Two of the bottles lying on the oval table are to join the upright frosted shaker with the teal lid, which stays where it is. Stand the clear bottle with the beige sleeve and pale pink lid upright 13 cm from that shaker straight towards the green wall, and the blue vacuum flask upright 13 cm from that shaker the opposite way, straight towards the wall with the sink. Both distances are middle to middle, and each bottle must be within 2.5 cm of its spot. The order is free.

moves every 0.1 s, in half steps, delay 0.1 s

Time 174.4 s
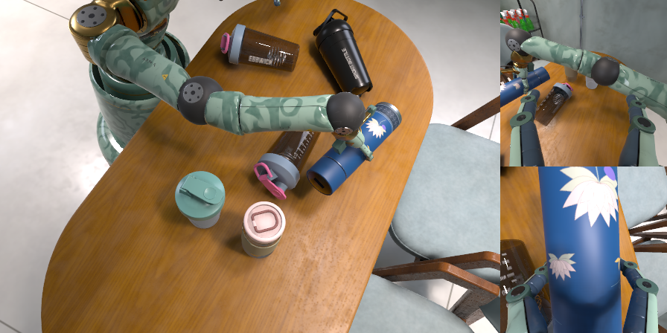C566 R558670336538592510569479430057t500466596i500534597e482644347 L504622385491537407401501510083t500550596i500451597e534651459

R486480498495492495500
R479464493491484492500
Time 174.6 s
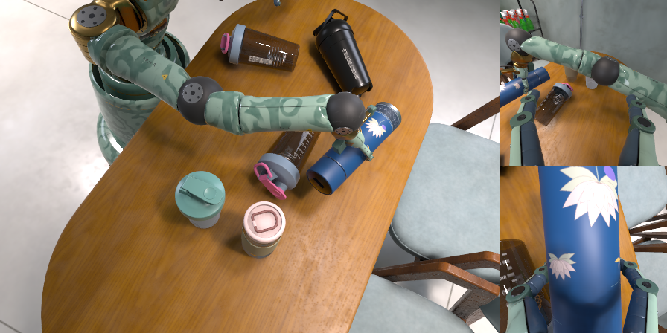C566 R558670336538592510569479430057t500466596i500534597e482644347 L504622385491536407401501510083t500550596i500451597e534651459

R467452489487478490500
R460448487484474489500e461482463
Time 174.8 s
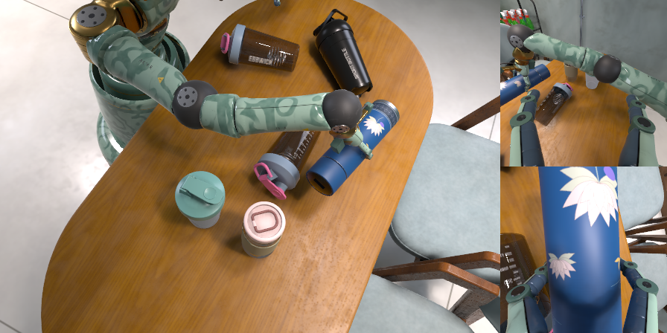C566 R556665335540591509573474437057t500466596i500534597e477643342 L504622385491536407401501510083t500550596i500451597e534651459

R454450486482472489500
R451452488480470489500
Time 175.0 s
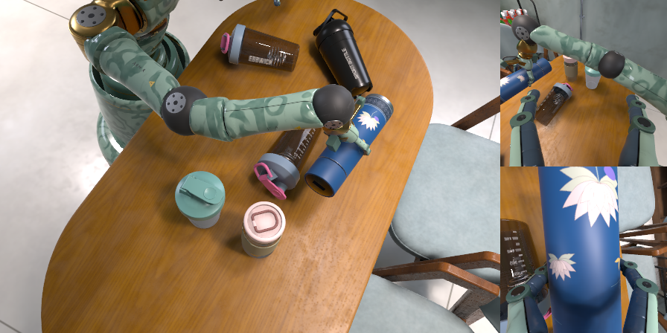C566 R551660333543590507578467447057t500466596i500534597e472641337 L504622385491536407401501510083t500550596i500451597e534651459

R447456489480470489500
R445460491482470489500
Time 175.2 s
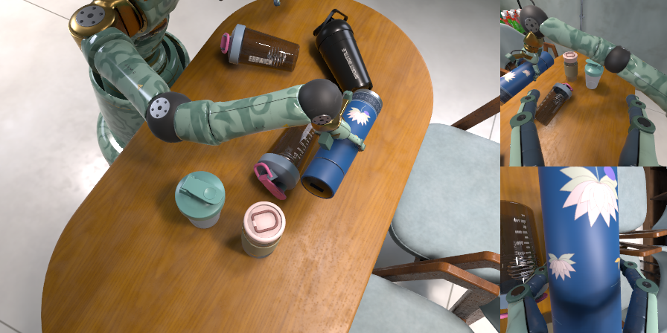C566 R548656332546589506581461456057t500466596i500534597e469641335 L504622385491537407401501510083t500550596i500451597e534651459

R443462491481470491500
R439466490479472491500
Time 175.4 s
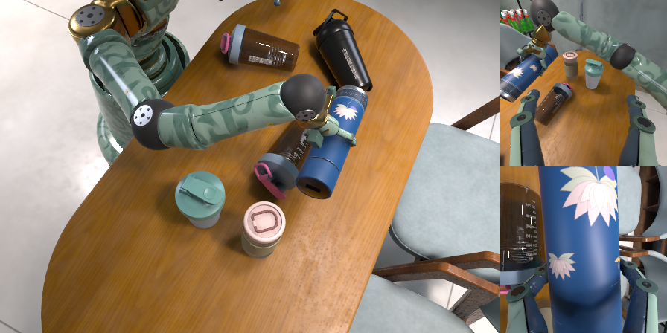C566 R542652331549587505583455468057t500466596i500534597e463640331 L504622385491537407401501510083t500550596i500451597e534651459

R437468492479472491500
R434470493479470493500
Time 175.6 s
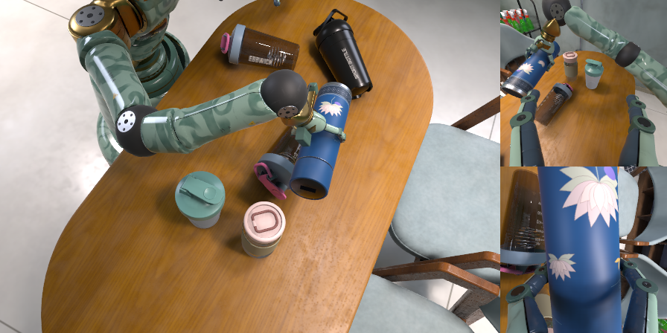C566 R535648329552586504584450481057t500466596i500534597e457640328 L504622385491537407401501510083t500550596i500451597e534651459

R434474493479470493500
R434476493481470493500
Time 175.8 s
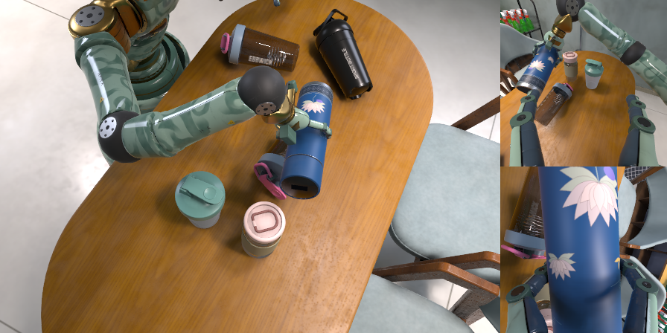C566 R528645328554584503584446495057t500466596i500534597e451641326 L504622385491537407401501510083t500550596i500451597e534651459

R432478493481472493500
R430480495479472493500
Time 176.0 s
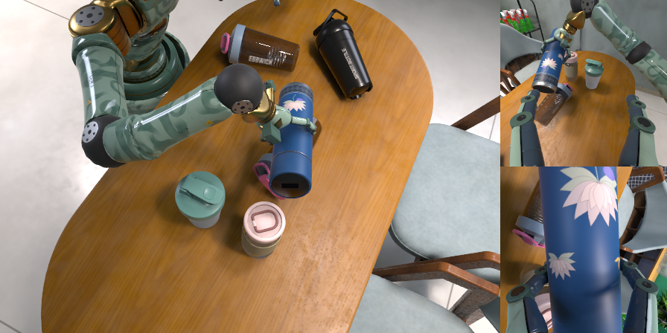C566 R520642327557582503582444511057t500466596i500534597e441642323 L504622385491537407401501510083t500550596i500451597e534651459

R430482497479470491500
R430484497479470491500
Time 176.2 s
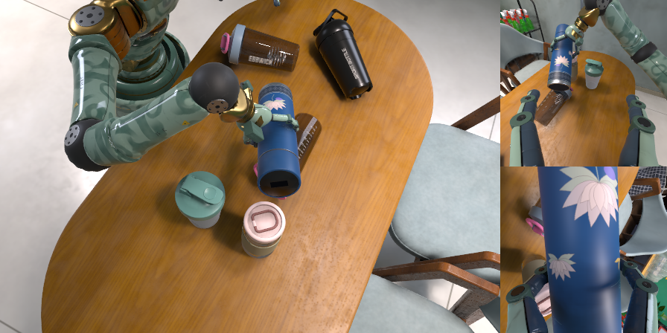C566 R514641327558581502579443521057t500466596i500534597e437642322 L504622385491537407401501510083t500550596i500451597e534651459

R428488496479472493500
R428490496479472493500
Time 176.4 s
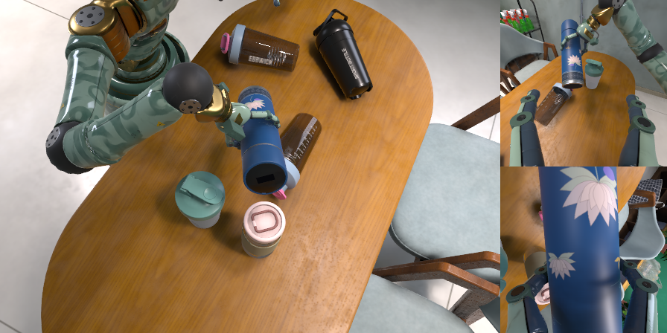C566 R504639326562579503572442538057t500466596i500534597e426644322 L504622385491537407401501510083t500550596i500451597e534651459

R430492497479470491500
R430494497481470491500
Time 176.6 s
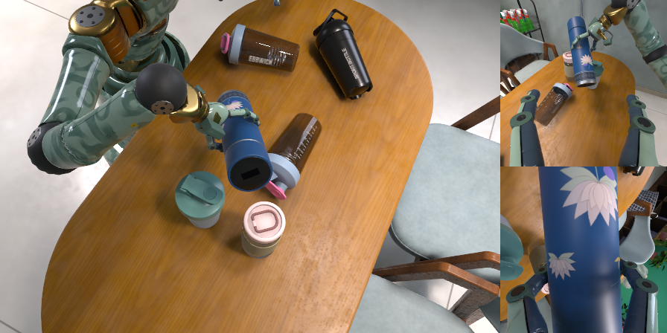C566 R499639325563578503568443547057t500466596i500534597e422644322 L504622385491537407401501510083t500550596i500451597e534651459

R429498499481472491500
R431498499480472489500
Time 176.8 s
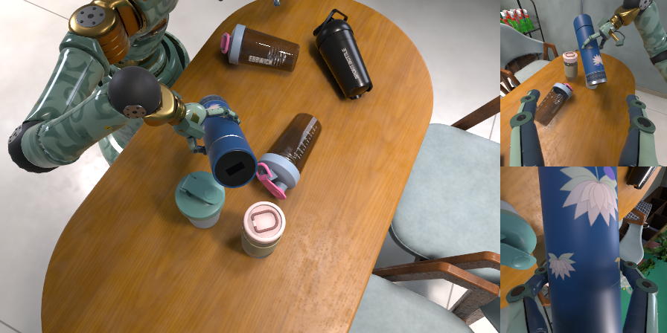C566 R489638325566575505558445561057t500466596i500534597e409645324 L504622385491537407401501510083t500550596i500451597e534651459

R433502499480472487500
R433504499480472487500
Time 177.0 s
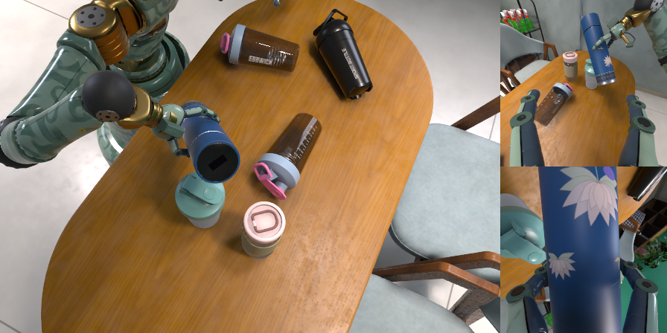C566 R482639324569572507548448571057t500466596i500534597e400646328 L504622385491537407401501510083t500550596i500451597e534651459

R435508500480472487500e433512536
R439510500480474485500
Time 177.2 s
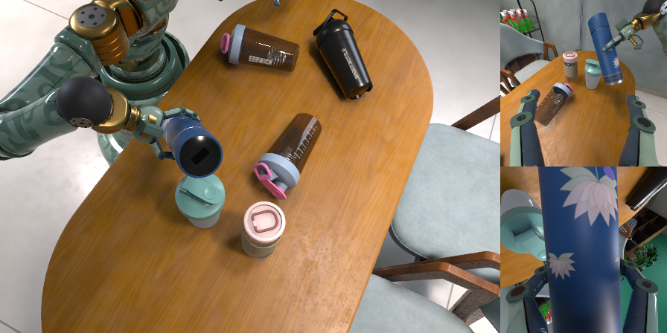C566 R476639324571570508540450577057t500466596i500534597e396646330 L504622385491537407401501510083t500550596i500451597e534651459

R443514501479474482500
R445516501479474482500
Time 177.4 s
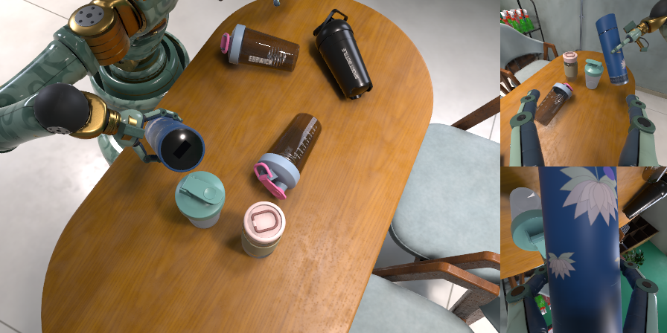C566 R468641324575565511527455585057t500466596i500534597e385649337 L504622385491537407401501510083t500550596i500451597e534651460

R449520502479476482500
R453522503479478480500
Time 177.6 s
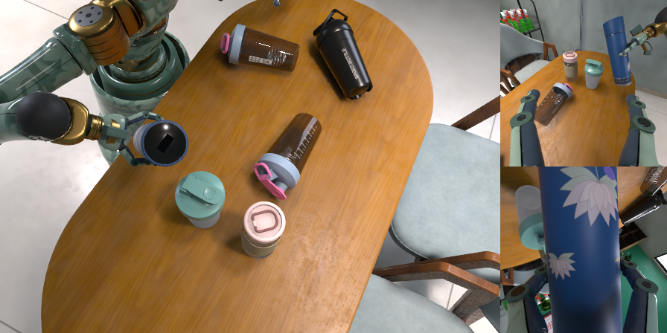C566 R464643324577562513518459590057t500466596i500534597e382650340 L504622385491537407401501510083t500550596i500451597e534651460

R459526501479478480500
R463530502477478478500
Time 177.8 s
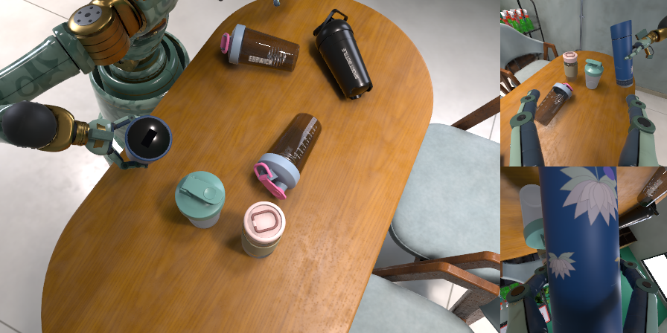C566 R458646324581556515505467594057t500466596i500534597e376655347 L504622385491537407401501510083t500550596i500451597e534651460

R469536501477480478500
R475540502477482478500
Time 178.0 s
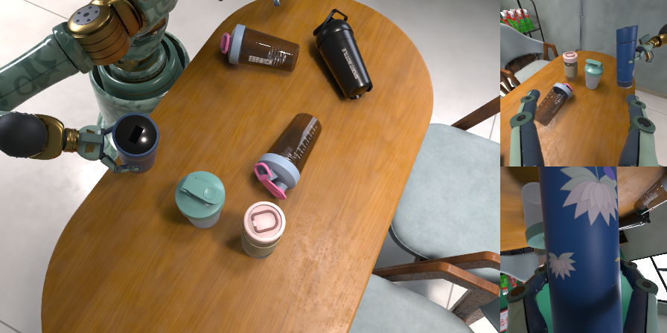C566 R455649324584552517497473596057t500466596i500534597e374657349 L504622385491537407401501510083t500550596i500451597e534651460

R483544503478482476500
R491548503478484474500
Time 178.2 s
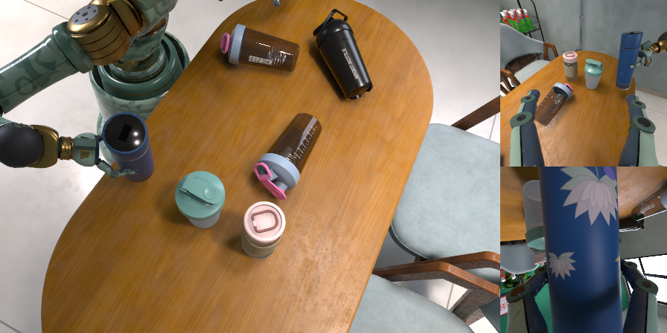C566 R453653324587546519489482598057t500466596i500534597e373662353 L504622385491537407401501510083t500550596i500451597e534651460

R499554504481488477500
R506556503484492483500
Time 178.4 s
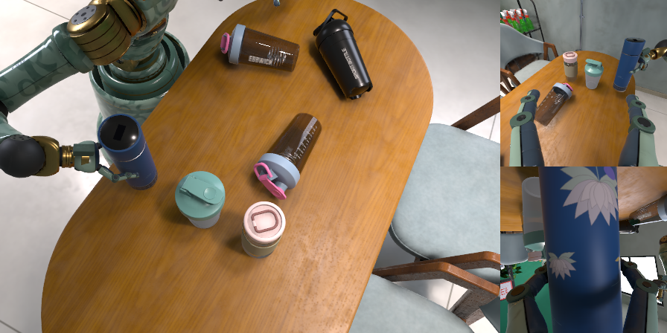C566 R452660324590537521480494598057t500466596i500534597e372670358 L504622385491537407401501510083t500550596i500451597e534651460

R504548503491496491500
R500534502496498497500
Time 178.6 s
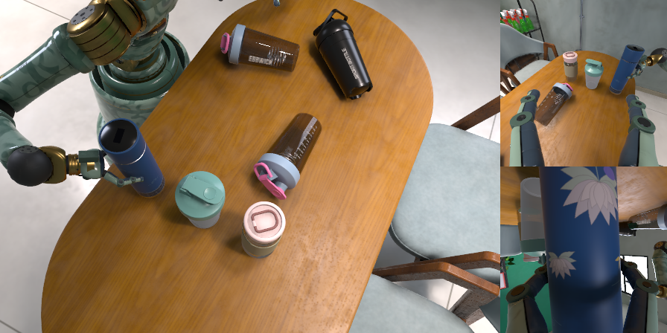C566 R452665324592534521478499597057t500466596i500534597e372672359 L504622385491537407401501510083t500550596i500451597e534651460

R498516502
hold
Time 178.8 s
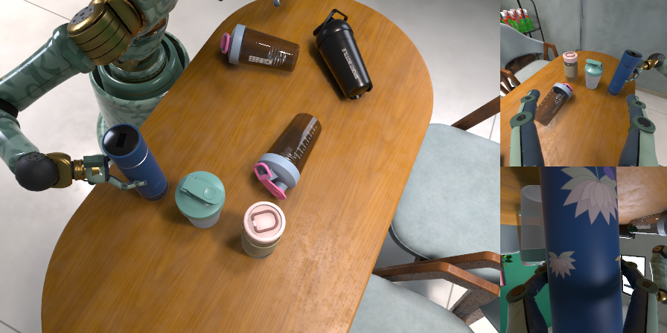C566 R453669324592532522477501597057t500466596i500534597e372673360 L504622385491537407401501510083t500550596i500451597e534651460

R498504502
hold
R498498500500500500500
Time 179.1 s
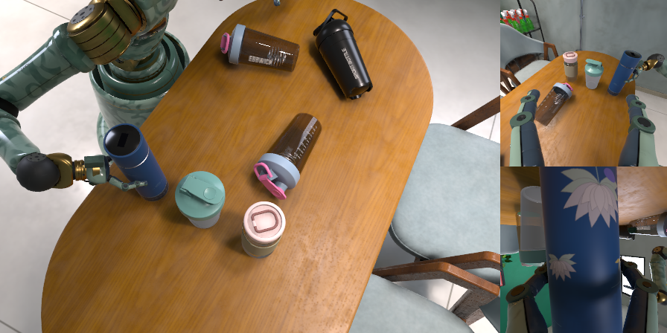C566 R453669324592533522477501597057t500466596i500534597e372673360 L504622385491537407401501510083t500550596i500451597e534651460

hold
hold
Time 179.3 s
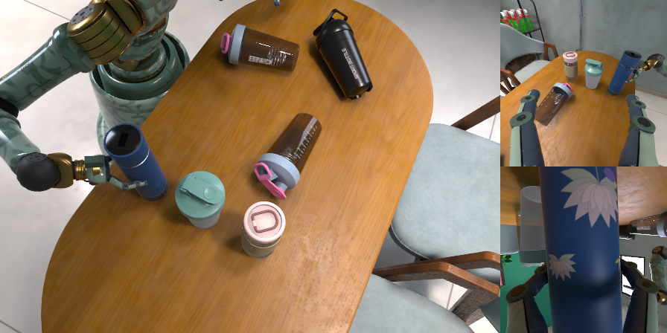C566 R453669324592532522477501597057t500466596i500534597e372673360 L504622385491537407401501510083t500550596i500451597e534651459

hold
R500498502500500500500
hold
R498498502
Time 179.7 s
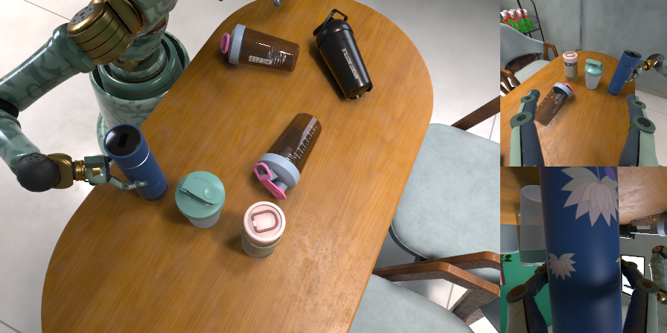C566 R453669324592532522477500597057t500466596i500534597e372674360 L504622385491537407401501510083t500550596i500451597e534651459

hold
hold
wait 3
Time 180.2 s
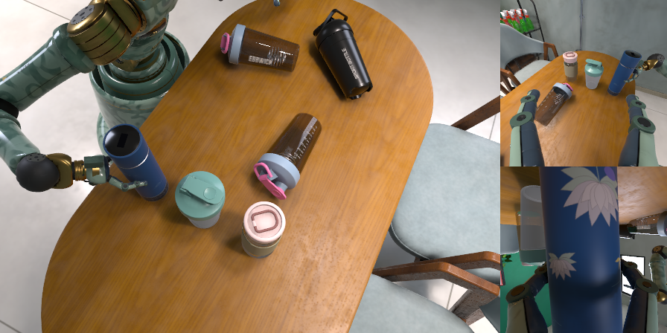C566 R453669324592532522477500597057t500466596i500534597e372674360 L504622385491537407401501510083t500550596i500451597e534651459

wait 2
Rt500537489i500450475
Rt500519498i500471495
Rt500499500i500500501
Rt500498500i500502500
Rt500496500i500503500
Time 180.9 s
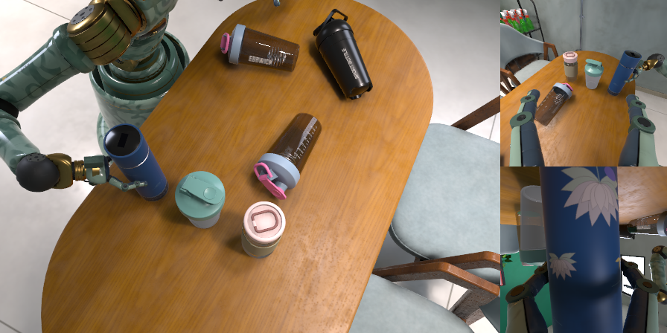C566 R453669324592532522477500597061t500464596i500536597e372674360 L504622385491537407401501510083t500550596i500451597e534651459

Rt500490500i500510500
Rt500486500i500515499
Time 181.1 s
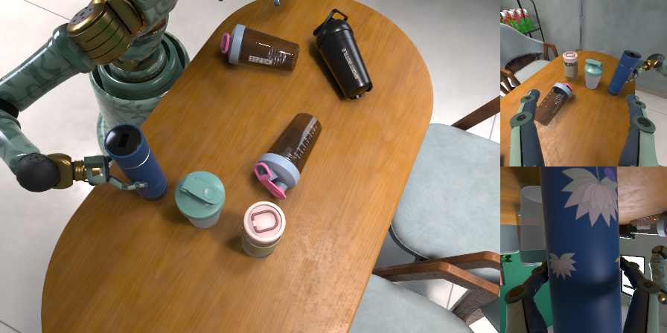C566 R453669324592532522477500597065t500462596i500538597e372674360 L504622385491537407401501510083t500550596i500451597e534651459

Rt500490500i500510499
hold
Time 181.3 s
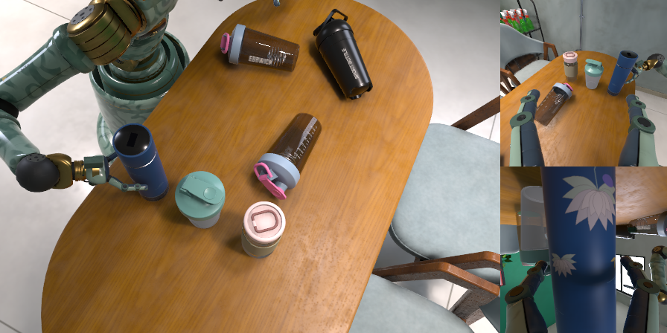C566 R453669324592532522477500597083t500452596i500548597e372674360 L504622385491537407401501510083t500550596i500451597e534651459

hold
hold
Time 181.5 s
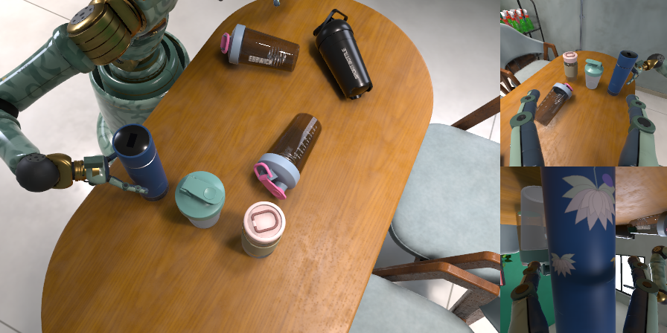C566 R453669324592532522477500597083t500450596i500549596e372674360 L504622385491537407401501510083t500550596i500451597e534651459

R488496500
R468492495500500502500
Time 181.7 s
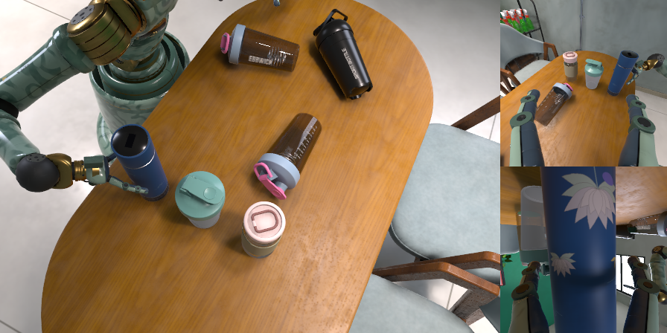C566 R452669324592532522477500597083t500450596i500549596e372674360 L504622385491537407401501510083t500550596i500451597e534651459

R445484489
R425474486500502502500
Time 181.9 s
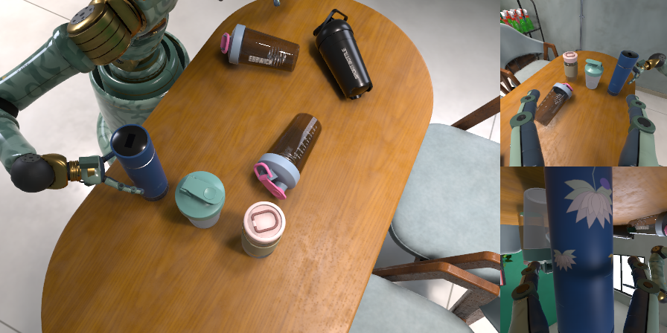C566 R450669323592533522477500597083t500450596i500549596e372673361 L504622385491537407401501510083t500550596i500451597e534651459

R415464484497508506500
R417456485492514511500e492492513
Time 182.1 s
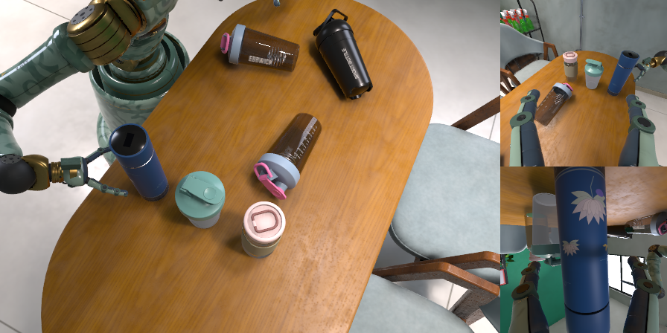C566 R442666322592533521477500597083t500450596i500550596e371673363 L504622385491537407401501510083t500550596i500451597e534651459

R431458489490516515500e494496509
R448466494490514513500e497498504
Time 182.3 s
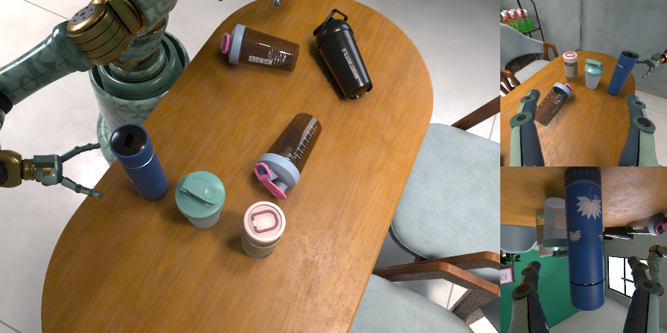C566 R431661319591539514484503599083t500450596i500550596e369672366 L504622385491537407401501510083t500550596i500451597e534651460

R468478497494510509500e500498498
R486490500
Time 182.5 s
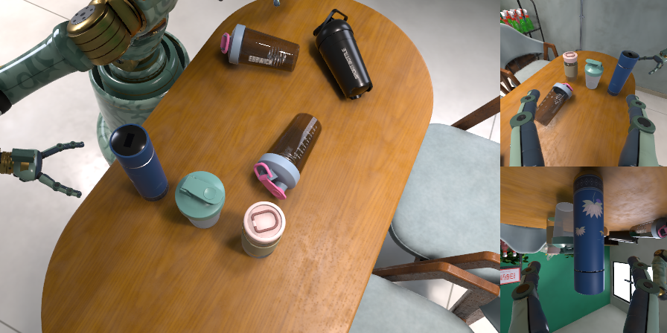C566 R427658319590543509488505599083t500450596i500550596e369672366 L504622385491537407401501510083t500550596i500451597e534651459

hold
R500498502
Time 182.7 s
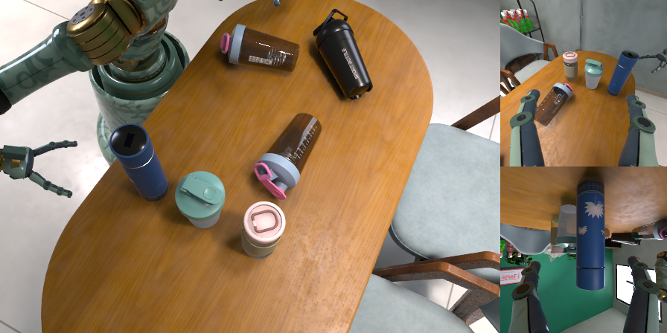C566 R425657318589544507490505599083t500450596i500550596e369672366 L504622385491537407401501510083t500550596i500451597e534651460

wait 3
R504498501
hold
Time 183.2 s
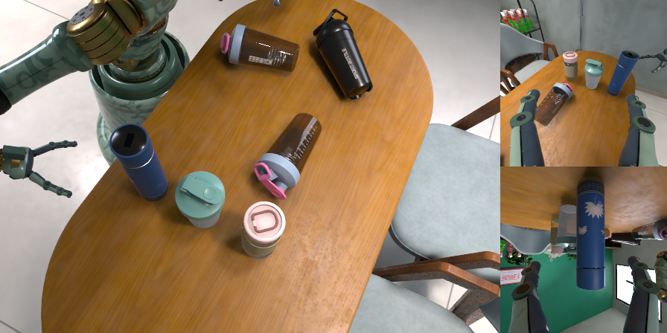C566 R425657318589544507489505599083t500450596i500550596e369672366 L504622385491537407401501510083t500550596i500451597e534651460

hold
hold
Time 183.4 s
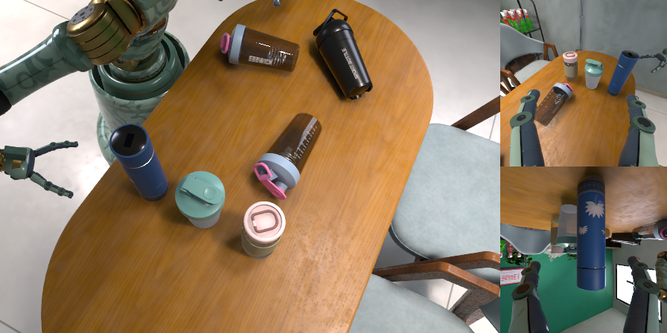C566 R425657318589544507489505599083t500450596i500550596e369672365 L504622385491537407401501510083t500550596i500451597e534651460

hold
hold
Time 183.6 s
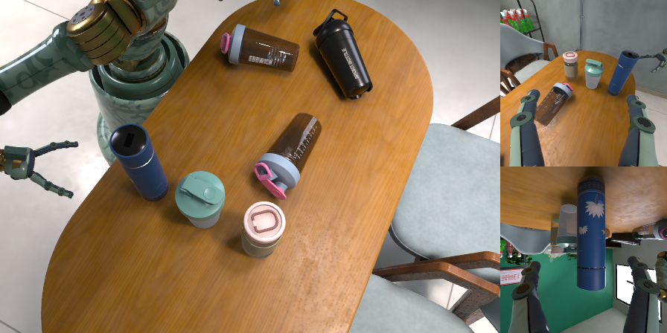C566 R425657318589544507489505599083t500450596i500550596e369672365 L504622385491537407401501510083t500550596i500451597e534651460

hold
hold
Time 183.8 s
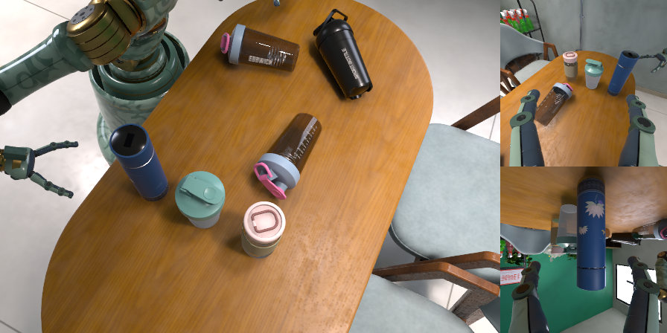C566 R425657318589544507489505599083t500450596i500550596e369672365 L504622385491537407401501510083t500550596i500451597e534651460

hold
hold
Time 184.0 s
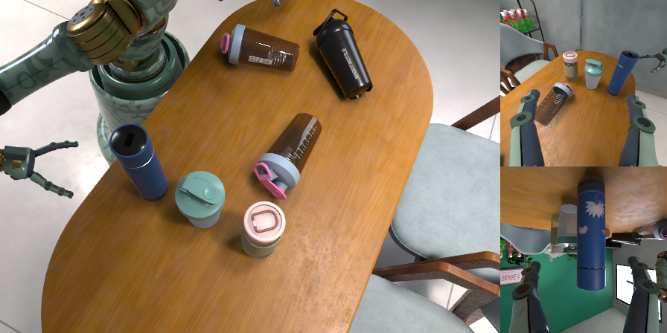C566 R425657318589544507489505599083t500450596i500550596e369672365 L504622385491537407401501510083t500550596i500451597e534651460

hold
hold
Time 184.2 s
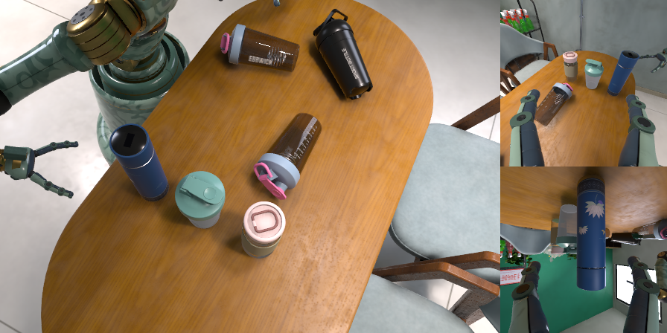C566 R425657318589544507489505599083t500450596i500550596e369672365 L504622385491537407401501510083t500550596i500451597e534651460

done
